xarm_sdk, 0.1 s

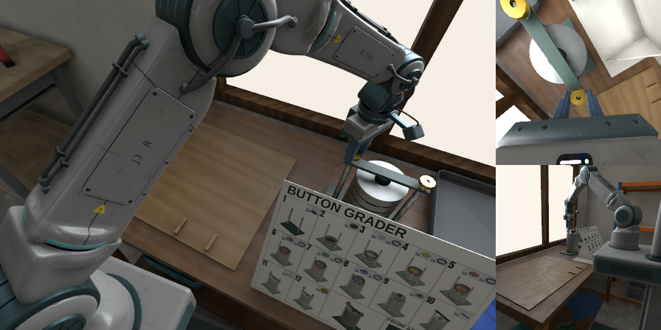R 562 -348 246, 0 0 -100, -83 56 0, 29. Base. Camera 59 -265 753, 59 21 -78, 35 -94 2
arm.set_servo_cartesian([561.6, -348.3, 246.2, 180.0, 0.1, -123.9])
arm.set_gripper_position(224)
base.move(0.0, 0.0, 0.0)

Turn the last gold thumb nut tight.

arm.set_servo_cartesian([563.9, -348.8, 247.1, 180.0, 0.1, -124.9])
arm.set_gripper_position(332)
